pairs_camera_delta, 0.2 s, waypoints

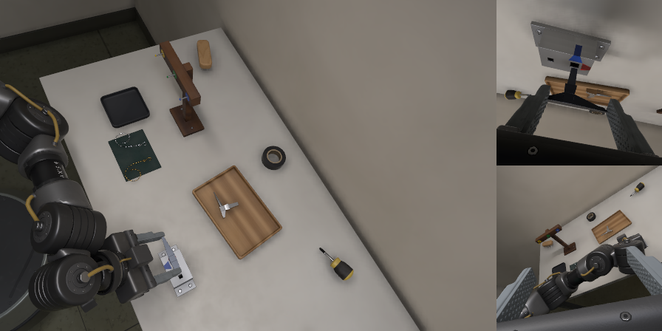R -339 83 293, 58 -25 78, 35 93 3, 110. L -164 176 681, 49 3 87, -49 -82 30, 69. Camera 799, 17 -42 -89

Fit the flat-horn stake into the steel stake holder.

R: position x=+0 y=+0 z=+0 | L: position x=+0 y=+1 z=+1 rotation rx=+0.0 ry=+0.0 rz=+0.1 grip=-10
